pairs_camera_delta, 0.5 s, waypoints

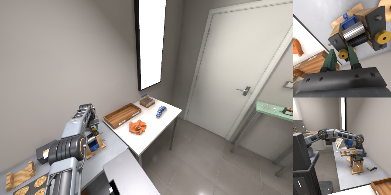R -412 244 763, 0 87 49, -88 23 -41, 35. Base. Head -130 29. Camera 772, 0 -87 -49

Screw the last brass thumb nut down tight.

rotation rx=-0.1 ry=-56.9 rz=-31.8 | base forward=+0 left=+0 turn_left=+0.0
